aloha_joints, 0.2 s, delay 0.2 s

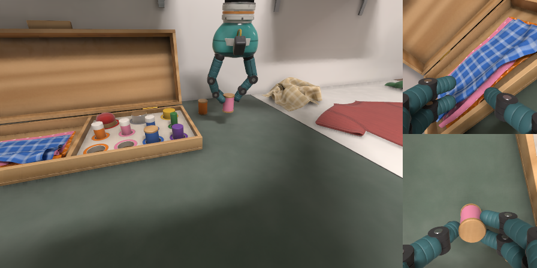R joints 80 68 -54 102 79 -90 -15, 527 -264 82, 8 -3 -100, 42 91 0, 18, tips 0 -18 145, 12 19 146, -12 17 147. L joints 14 3 8 139 11 -69 39, 485 243 83, 88 -10 -47, -41 -66 -63, 29, tips 0 24 145, 12 -23 147, -12 -23 147. Torso joints 415. Base. Head -24 30. Camera 183 -37 210, 79 -35 -50, -41 -91 0
[0.251, 0.059, 0.144, 2.429, 0.192, -1.206, 0.682, 0.23, 0.000, 0.024, 0.145, 0.012, -0.023, 0.147, -0.012, -0.023, 0.147, 1.401, 1.185, -0.951, 1.773, 1.374, -1.569, -0.256, 0.15, 0.000, -0.018, 0.145, 0.012, 0.019, 0.146, -0.012, 0.017, 0.147, 0.415, 0.000, 0.000, 0.000, -0.418, 0.524]

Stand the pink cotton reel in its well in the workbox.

[0.252, 0.059, 0.144, 2.430, 0.192, -1.207, 0.682, 0.24, 0.000, 0.024, 0.145, 0.012, -0.024, 0.147, -0.012, -0.023, 0.146, 1.425, 1.107, -0.953, 1.968, 1.352, -1.645, 0.066, 0.03, 0.000, -0.014, 0.144, 0.012, 0.015, 0.145, -0.012, 0.013, 0.145, 0.415, 0.000, 0.000, 0.000, -0.418, 0.524]
